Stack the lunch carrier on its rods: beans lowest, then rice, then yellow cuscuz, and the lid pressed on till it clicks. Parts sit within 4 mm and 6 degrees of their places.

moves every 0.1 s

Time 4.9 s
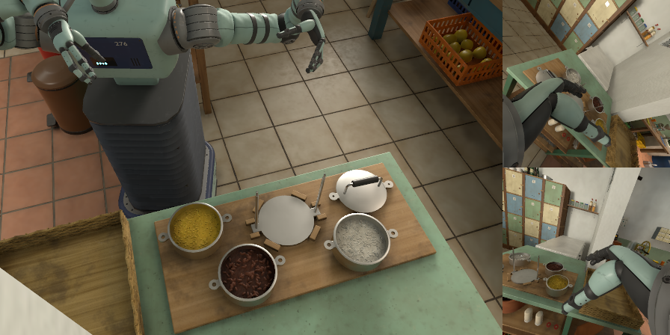C555 R416645412560577479509467406081t513490603i518589604m503590605e318630417 L523650431432509427431457558081t513510603i518411604m503411605e526697518

R499499501 L499498501
B500504503
B501513509
B503525517
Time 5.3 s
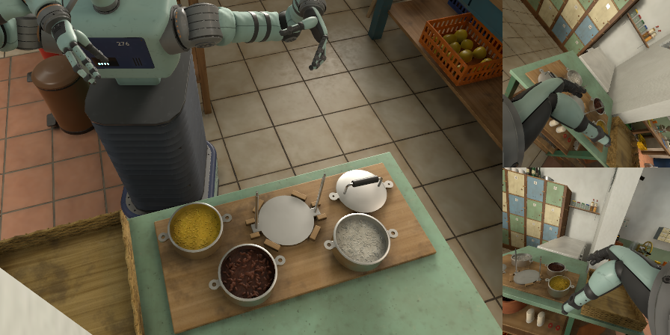C555 R420645412561577480511467406081t513490603i518589604m503590605e322630416 L527649433434509425430457557081t513510603i518411604m503411605e528697519

B504537526
B504548533
B504555537
R502498503 B505560541
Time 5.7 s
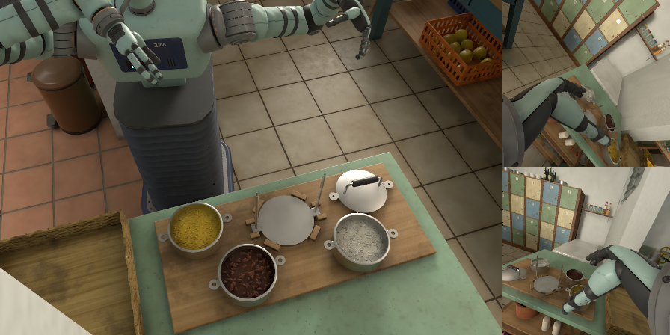C555 R448645411562577486519467408081t513490603i518589604m503590605e351630407 L553650442441509420425457550081t513510603i518411604m503411605e546697529

B505561543
B504560542
B504557539
B504551535
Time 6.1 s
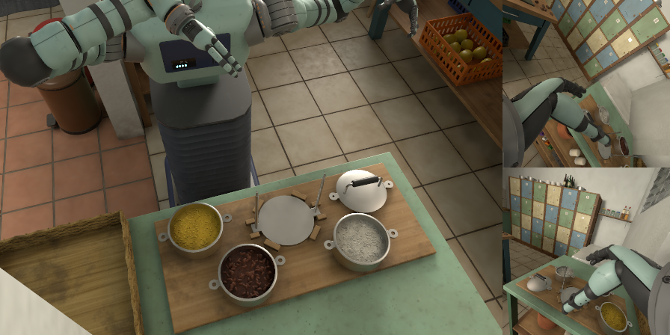C555 R491645417563577494532467411081t513490603i518589604m503590605e390630399 L590650462453509412419457539081t513510603i518411604m503411605e567697545

B503541528
B503530521
B502518513
hold
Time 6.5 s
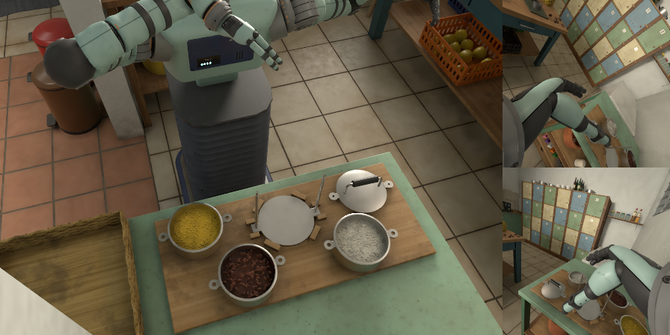C555 R507645421563577498537467413081t513490603i518589604m503590605e410630397 L603650471458509410417457535081t513510603i518411604m503411605e578697555

hold
hold
hold
hold
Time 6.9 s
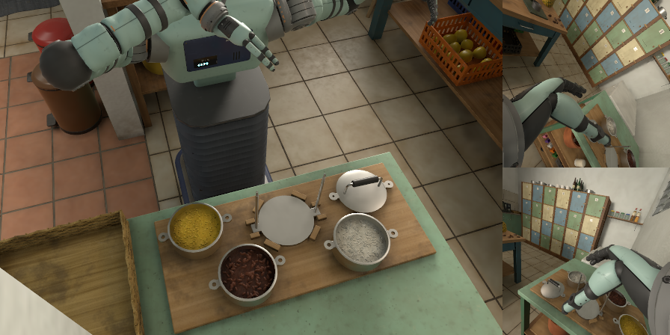C555 R505645421564577498537467413081t513490603i518589604m503590605e411630397 L602650471458509410417457535081t513510603i518411604m503411605e578697555

hold
hold
hold
hold
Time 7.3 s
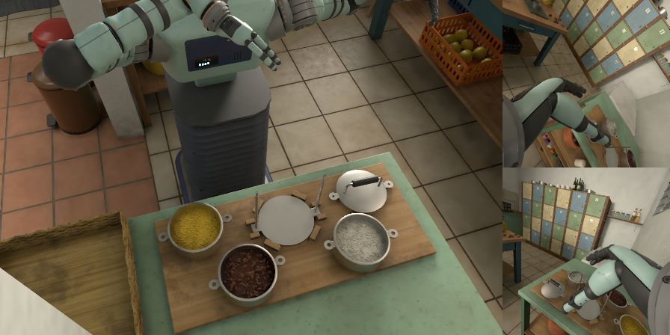C555 R506645421564577498537467413081t513490603i518589604m503590605e411630397 L602650471458509410417457535081t513510603i518411604m503411605e578697555

hold
R502500493503501501500t500504501i500497501m500496500 L500500494499502500500t500497501i500503501m500504500
R504500484506503503500t500509501i500491501m500491500 L500502486498504500500t500491501i500509501m500509500
R507502471511505506500t500511501i500489501m500488500 L499504475497507501500t500488501i500511501m500512500
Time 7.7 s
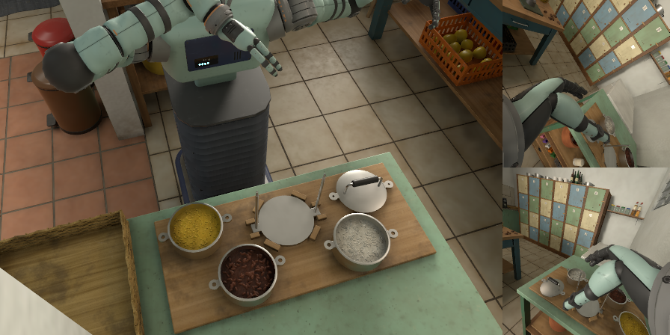C555 R507646416561579501535474410075t513496605i518582606m503584605e411631396 L602651467453507412419457540075t513505605i518418606m503417605e580698553

R509504460515506507500t500513500i500488500m500488500 L498505465495509501500t500488500i500512500m500512500e517510475
R509507449519507508500t500511500i500490500m500488500 L497507455494511500500t500489500i500510500m500512500e521511466
R507511441522507508500t500511500i500489500m500488500 L495508449494513500500t500489500i500511500m500512500e521510464
R504514438522507507500t500511500i500489500m500488500 L491507447495512499500t500488500i500511500m500512500e520507462
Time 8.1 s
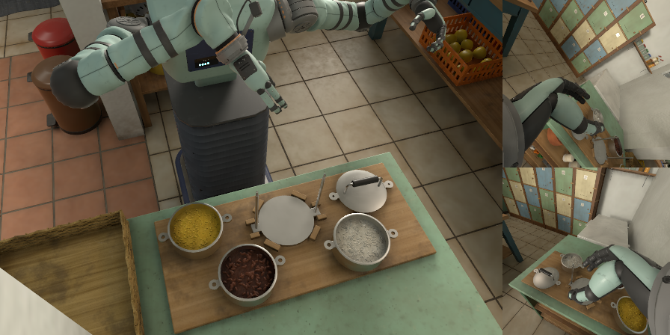C555 R511650392552583522527508404047t513509605i518569606m503569605e413638393 L600655446438500422428461557047t513491605i518431606m503432605e588702540

R499516438521506505500t500505500i500496500m500495500 L487506447495511497500t500494500i500502500m500501500e519505461
R494518440519505503500t500504500i500495500m500496500 L484504449496511495500t501480496i500511498m500505498e518501461
R490520440517504501500t500499500i500499500m500499500 L481504450497511494500t500499500i500503500m500503500e516499461
R486520442514504499500t500509499i500492499m500496499 L477503450497510493500t500492499i500508499m500505500
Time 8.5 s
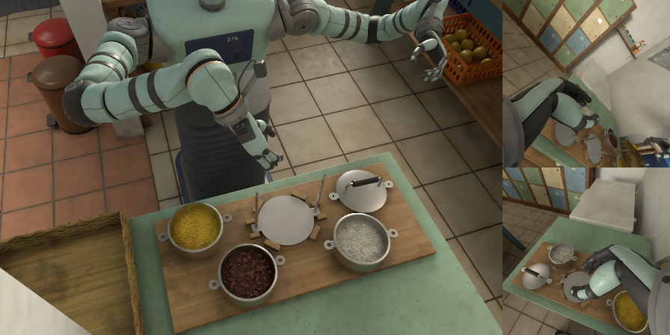C555 R508659366550576542521537409037t513514605i518563606m504563605e415648389 L593658423425501434437469571029t513479604i518439605m504437605e596703522

R482520443511503498500t500501500i500499500m500499500 L475503451497509491500t499506501i500498501m500501501
R477516444507502497500t500508499i500494499m500497500 L473503453497509489500i500498500
R473511446502501496500t500499500i500502500m500501500 L471503454497509487500e509492457
R470499450494498497500 L469502455498508485500e507491455
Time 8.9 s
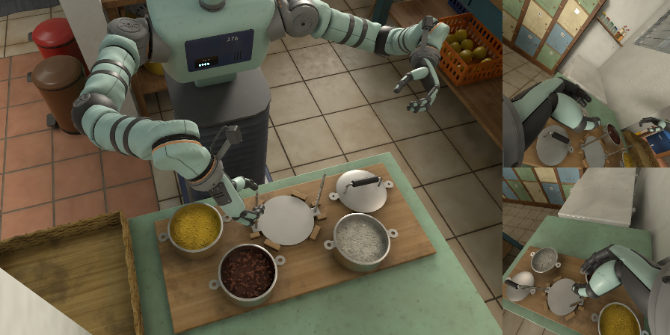C555 R498666341554569547521543412029t513519604i518560605m504562605e418655388 L580660402417512445444483581033t512483604i518438605m504438605e601700505

R468484455486494498500m500501500 L467502456498508483500e505488454
R471466468477489500500 L465501458497508481500e502487452
R477453482470485503500t500499500 L464500459497508478500e498487449
R484446495468483506500 L462499460497508475500e494485446
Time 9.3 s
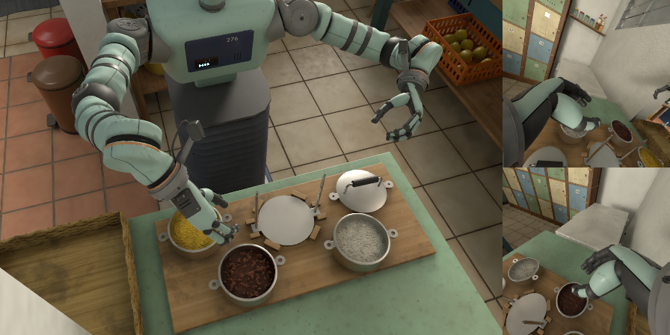C555 R487651327545584529538511408033t513517604i518562605m504562605e420649389 L565662383418536455452502588033t512483604i518438605m504438605e602694484

R489447505468482508500 L460498461497508473500e490484445
R492452511469480509500 L458497463497509471500e486481445
R494459515470478509500 L457495465497509469500e481479446
R495471518472476509500 L455493469497510468500e477477448
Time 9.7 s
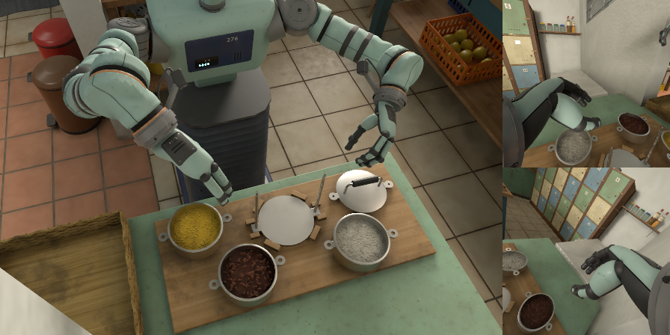C555 R484633330530596501562482424033t513517604i518562605m504562605e418640392 L550663368433564462468522592033t512483604i518438605m504438605e596685461

R492486519475475509500 L451493473497511469500e473476451
R488510514480473506500 L448494478496512471500e469479455
R484532507486471502500 L446495481495514474500
R484549499493474495500 L446501480492516477500
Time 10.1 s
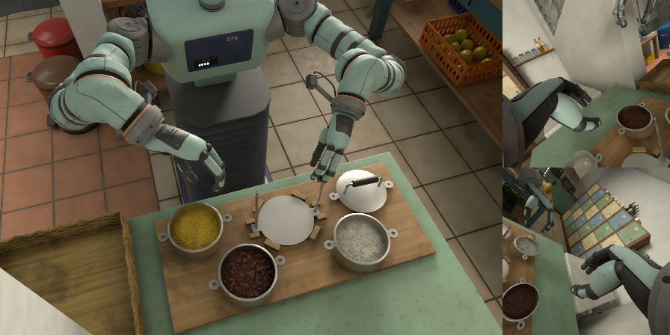C555 R479639335527594481590468469033t513517604i518562605m504562605e408649390 L526662357462587468504536593033t512483604i518438605m504438605e583676442

R486558494500478489500 L449507479489516480500
R488554491503485487500 L458507481486514484500
R489544490503491486500 L468503484485511487500
R491529493502495488500 L479500490487507491500
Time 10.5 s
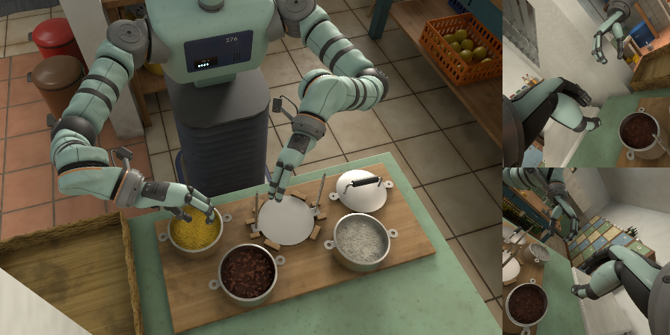C555 R474660331546588489587453485033t513517604i518562605m504562605e401671389 L511665348475587458529548583033t512483604i518438605m504438605e571677432

R493518495502498492500 L488499495491504494500
R496508498 L495498498495502497500
hold
hold
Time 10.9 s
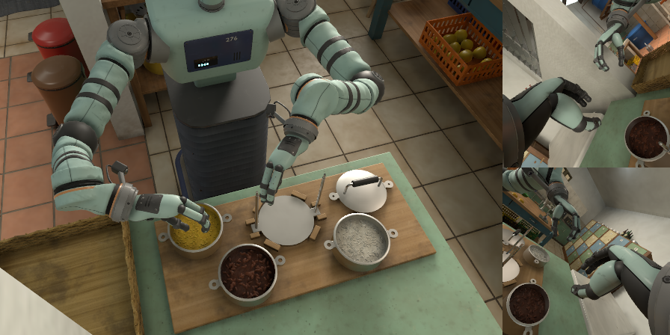C555 R472665329552585491584447486033t513517604i518562605m504562605e400677389 L507665346479585452536553577033t512483604i518438605m504438605e569678431

L501499502
R500499501
hold
L501498502
L501497503
